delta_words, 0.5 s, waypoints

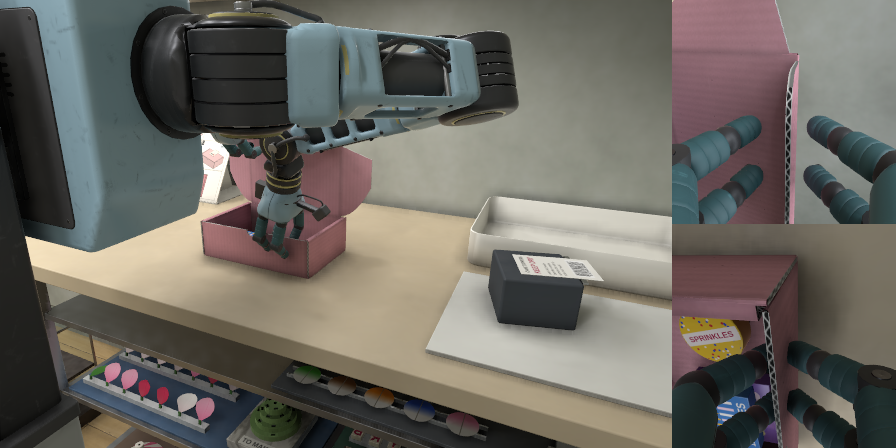R -104 319 790, -12 95 29, -46 20 -86, 0, tips 19 -5 130, 19 8 129, -19 8 130, -19 -5 129. L -158 135 938, 42 38 83, 17 -93 34, 28, tips 19 22 131, 19 -22 131, -19 -22 131, -19 21 131. Base. Camera 1223, 0 33 95, 100 -1 0

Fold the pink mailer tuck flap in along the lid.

R up 1 tipaway 0 open 28t500478500i500522501m500520500r500479501 L left 22 up 17 near 36 tipnear 1 open 8t500504500i500496500m500496500r500504500 B500500500
